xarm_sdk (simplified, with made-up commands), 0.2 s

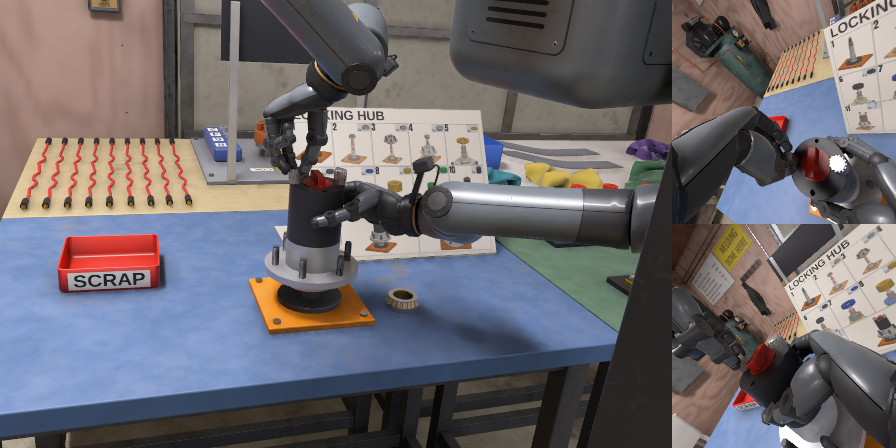R 478 19 164, 41 87 -26, 90 -43 0, 77, tips 17 1 124, 28 94 125, 6 95 125, -17 94 121. L 489 55 238, -1 -1 -100, -93 -36 1, 11, tips 17 -33 123, 25 -61 124, 6 -59 124, -14 -43 56. Base. Camera -294 539 505, 76 -55 -36, -56 -83 8
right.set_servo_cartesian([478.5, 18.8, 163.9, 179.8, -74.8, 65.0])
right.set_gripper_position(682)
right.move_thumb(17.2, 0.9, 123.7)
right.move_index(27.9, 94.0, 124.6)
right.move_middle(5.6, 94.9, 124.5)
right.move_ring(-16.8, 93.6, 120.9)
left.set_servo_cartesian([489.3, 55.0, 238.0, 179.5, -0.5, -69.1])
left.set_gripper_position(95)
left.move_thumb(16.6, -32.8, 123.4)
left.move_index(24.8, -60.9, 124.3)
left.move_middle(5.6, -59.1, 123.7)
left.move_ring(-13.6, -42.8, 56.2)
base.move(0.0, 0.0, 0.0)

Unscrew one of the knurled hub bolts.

right.set_servo_cartesian([478.4, 17.4, 164.1, 180.2, -75.0, 64.7])
right.set_gripper_position(550)
right.move_thumb(20.2, 42.6, 118.9)
right.move_index(27.9, 69.1, 124.6)
right.move_middle(5.6, 81.0, 123.5)
right.move_ring(-18.8, 87.4, 121.2)
left.set_servo_cartesian([489.8, 53.1, 241.8, 180.1, -0.2, -48.1])
left.set_gripper_position(0)
left.move_thumb(18.6, -47.8, 118.4)
left.move_index(23.7, -53.2, 121.9)
left.move_middle(5.6, -54.1, 121.4)
left.move_ring(-13.4, -42.1, 57.0)
